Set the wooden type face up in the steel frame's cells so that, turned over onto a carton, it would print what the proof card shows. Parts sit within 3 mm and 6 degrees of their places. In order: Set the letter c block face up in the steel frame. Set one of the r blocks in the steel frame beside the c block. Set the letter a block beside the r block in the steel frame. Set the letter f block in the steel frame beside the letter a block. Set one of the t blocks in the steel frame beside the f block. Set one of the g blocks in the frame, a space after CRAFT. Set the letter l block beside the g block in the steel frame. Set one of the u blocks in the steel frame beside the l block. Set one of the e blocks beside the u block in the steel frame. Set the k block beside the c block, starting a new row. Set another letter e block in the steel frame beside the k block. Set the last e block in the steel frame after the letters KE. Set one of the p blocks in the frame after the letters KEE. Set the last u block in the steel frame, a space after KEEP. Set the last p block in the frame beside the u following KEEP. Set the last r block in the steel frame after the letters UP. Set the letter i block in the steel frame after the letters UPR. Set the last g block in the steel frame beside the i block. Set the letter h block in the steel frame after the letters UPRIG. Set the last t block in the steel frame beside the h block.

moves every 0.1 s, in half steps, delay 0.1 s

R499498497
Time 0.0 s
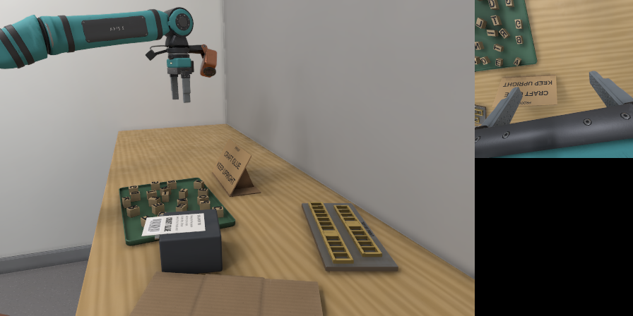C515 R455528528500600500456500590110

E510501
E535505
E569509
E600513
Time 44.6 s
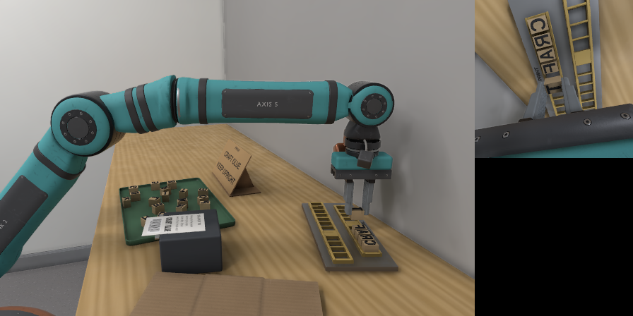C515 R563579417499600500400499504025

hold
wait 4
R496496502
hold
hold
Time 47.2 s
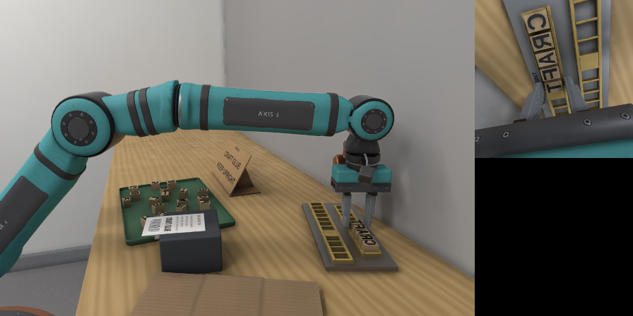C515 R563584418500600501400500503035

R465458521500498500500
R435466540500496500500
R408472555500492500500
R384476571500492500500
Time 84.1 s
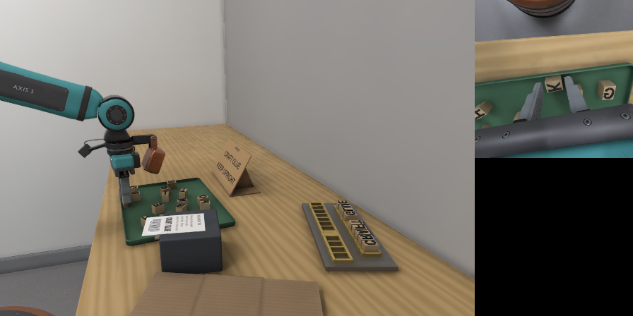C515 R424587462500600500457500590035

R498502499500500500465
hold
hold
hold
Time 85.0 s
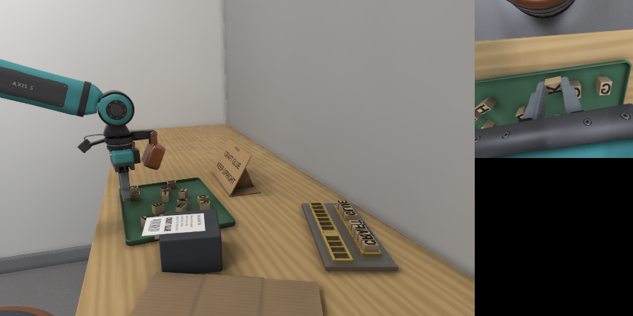C515 R424582462500600500458500591025

R568460476500528500500
R597474465500542500500
R619486454500552500500
R630494449500558500500
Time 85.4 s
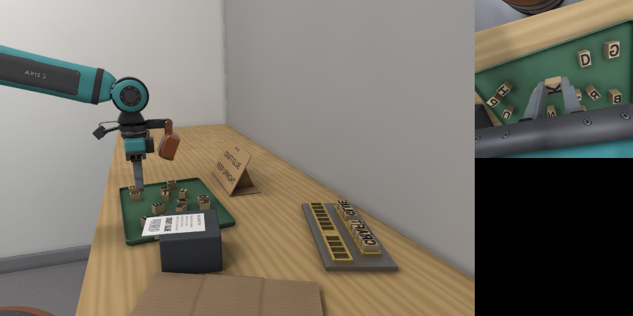C515 R438575458500600500478500597025

R636498446498560500500
R635500443498560498500
R635500440498560498500
R632498436500560498500
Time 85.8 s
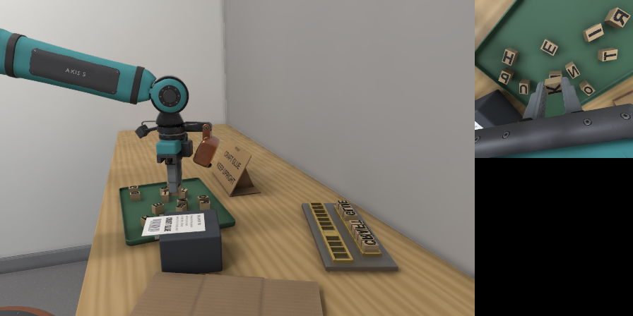C515 R464575447499600500516500599025

R631498433500560498500
R629498431499560498500
R627498427499560498500
R624498423499560498500
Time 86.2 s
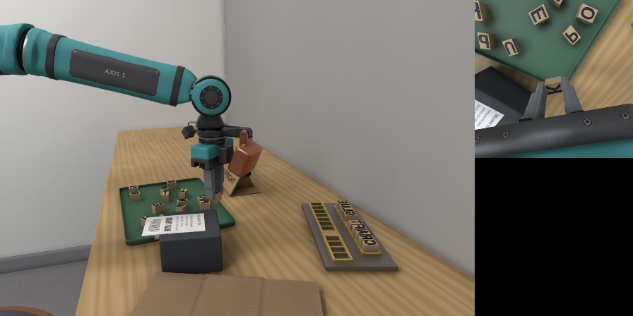C515 R486575436500600501549500587025

R622498420497560500500
R620498416497560500500
R618500414499560499500
R615500412500562500500
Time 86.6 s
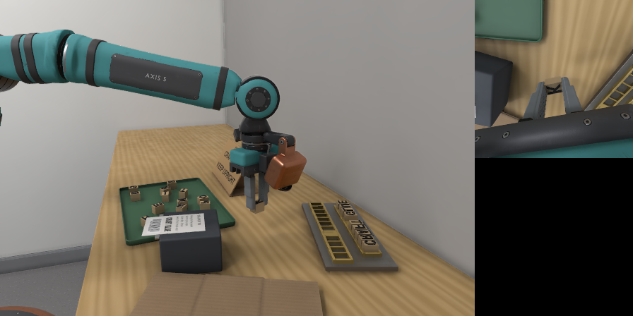C515 R512575419499600500582501558025

R612500410500560500500
R610502409498560499500
R604506411499556497500
R594510420499552498500
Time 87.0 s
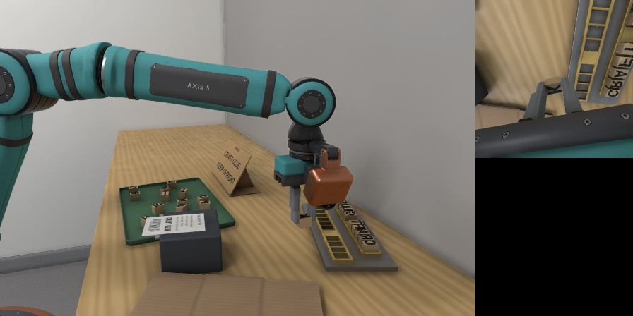C515 R534576402499600500598501521025

R569512439500538498500
R546514460500526500500
R520506480
R506502494498506500500
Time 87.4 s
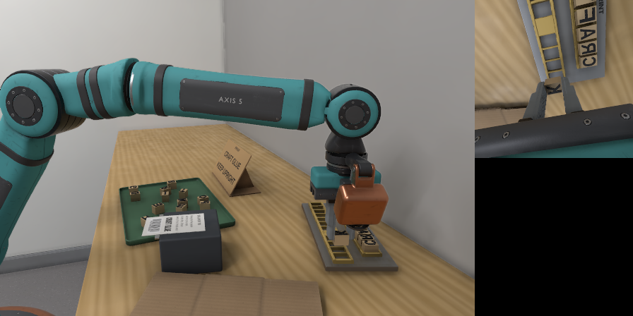C515 R547579391500600501600500497025

R498496500
hold
hold
hold
hold
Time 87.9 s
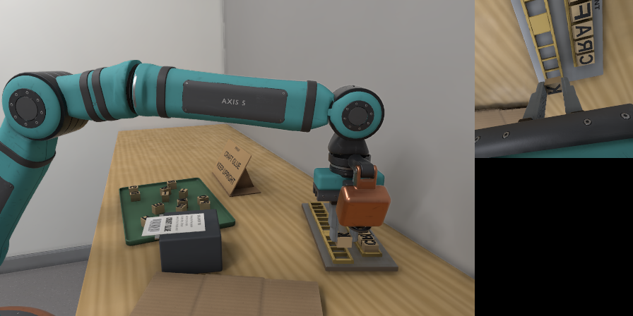C515 R547579390500600500600500496025

hold
R496496502
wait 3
R498512502500498498500
R498526504
R498532504
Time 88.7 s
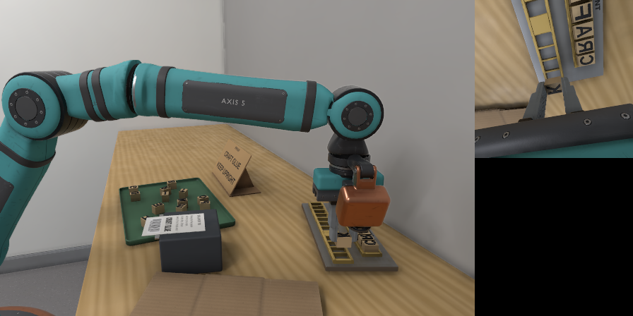C515 R547579391500600500600500496025

R498528502
R498520502
R498512500
hold
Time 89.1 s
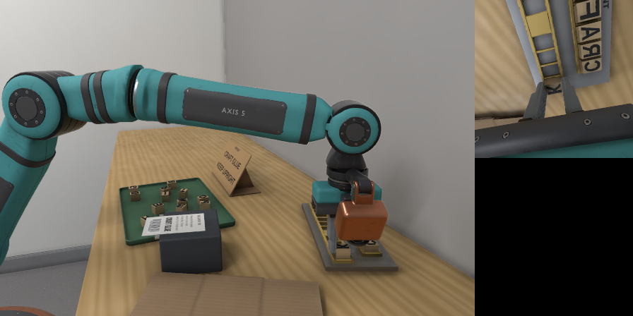C515 R547586391500600500600500497025

R498498500500500500510
hold
hold
hold
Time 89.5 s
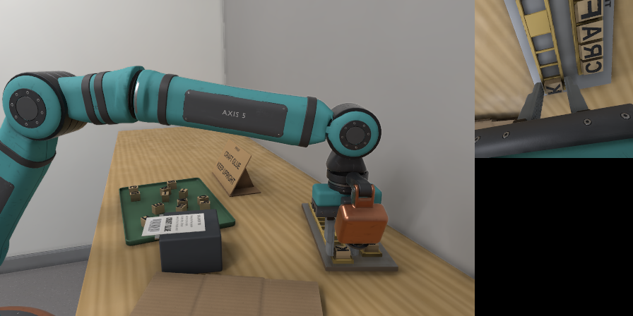C515 R547586391500600500600500497035

R496494502
R496476502
R496456504
R486450512500496500500
R471458527500492500500
